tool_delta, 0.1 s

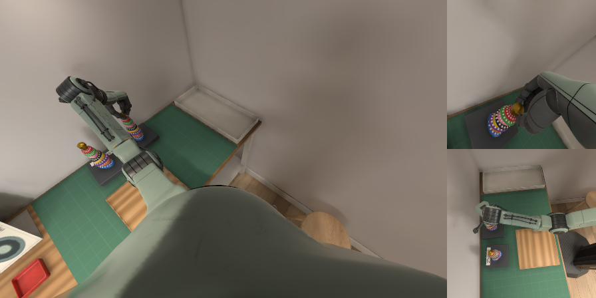R -490 566 564, 0 100 1, 11 0 99, 14, tips 13 37 147, 31 75 150, 7 66 147, -13 52 67. Base. Camera 780, 0 84 54, 100 0 0

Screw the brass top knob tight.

R501500500500500500486t520523492i497484494m500496498r500500500 B500500500
